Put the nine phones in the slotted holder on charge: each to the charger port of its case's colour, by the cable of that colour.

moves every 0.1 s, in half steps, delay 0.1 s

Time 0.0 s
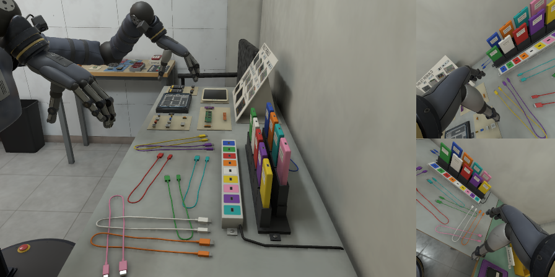C526 R437559399500600500600500500096t515488623i521606624m504606625r487607622l472604602e390537326 L476568509500600500400500500096t515512623i521394624m504394625r487393622l472396602e406560563

hold
Lm500502500
Li498500500m500519499r500511501l500502501
Li496500500m500544485r500542494l502524507
Li495500500m501554462r502563467l506554496
Lm502540457r503550448l507560468
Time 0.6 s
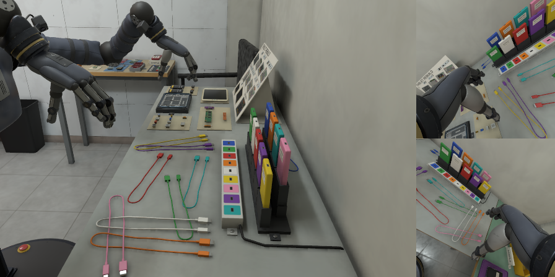C526 R437559399500600500600500500096t515488623i521606624m504606625r487607622l472604602e390537326 L476568509500600500400500500080t515512623i517394624m504440608r488439613l474425609e406560563

Li498500500m502517470l505537455
Lm501504488l501510465
Lm500501494l500500486
Lm500500495r500499495l500499494
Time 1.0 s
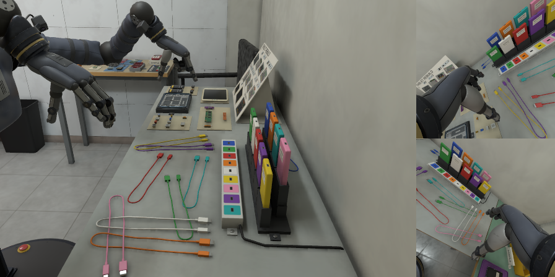C526 R437559399500600500600500500096t515488623i521606624m504606625r487607622l472604602e390537326 L476568509500600500400500500072t515512623i515395624m506456578r490461570l478462563e406560563

Rm500498500
Ri498500500m500481499r500489501l500498501
Ri496500500m500456485r500458494l502476507
Ri495500500m502445462r502437467l506446496
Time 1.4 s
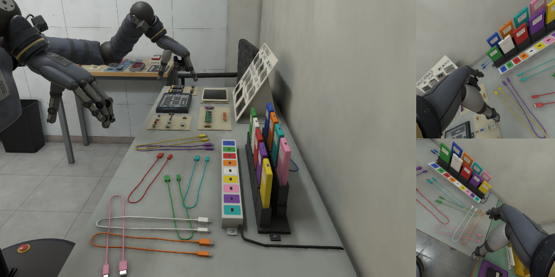C526 R437559399500600500600500500091t515488623i519605624m504583622r487589622l472597606e390537326 L476568509500600500400500500072t515512623i515394624m506456574r490460566l479461560e406560563

Rm502460457r503450448l507440468
Ri498500500m502483470l505463455
Rr501497480l501490465
Rm500499494l500500486
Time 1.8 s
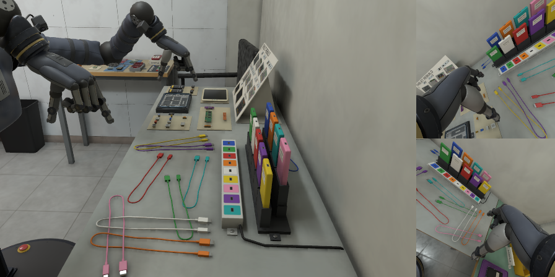C526 R437559399500600500600500500071t515488623i515605624m506543579r490539571l479538566e390537326 L476568509500600500400500500072t515512623i515394624m506456574r490460566l479461560e406560563

Rm500500495r500501495l500501494
R500496500 L500496500
R500484500r500500498e500486500 L500484500e500486500
R500470500r500500499e500470500 L500470500e500470500
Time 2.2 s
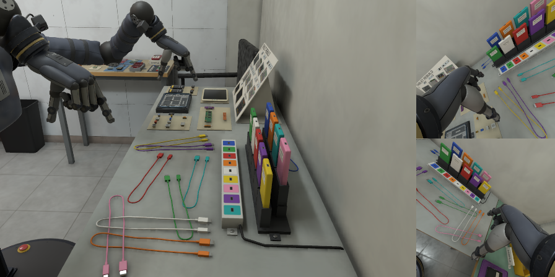C526 R437558399500600500600500500072t515488623i515606624m506543574r490540567l479539560e390536326 L476567509500600500400500500072t515512623i515394624m506456574r490460566l479461560e407559563

R498456500e500458500 L500456500e500458500
R498448500e502454502 L498448500e502452498
R500448500e502452502 L498448500e502452500
R500456500e500456500 L500456500e502458500
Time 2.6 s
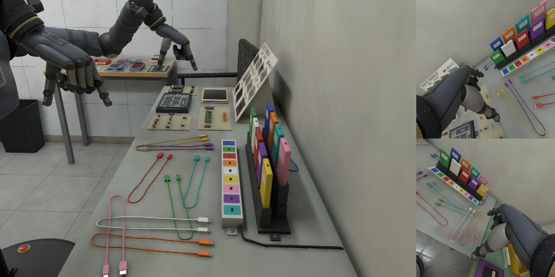C526 R437548399500600500600500500072t515488623i515606624m506543574r490540566l479539560e390527326 L475557509500600500400500500072t515512623i515394624m506456574r490460566l479461560e407549563

R500464500e500464500 L500462500e500464500
R500462500e500464500 L500462500e500462500
R500464500e500464500 L500464500e500464500
R500468500e500466500 L500468500e500466500
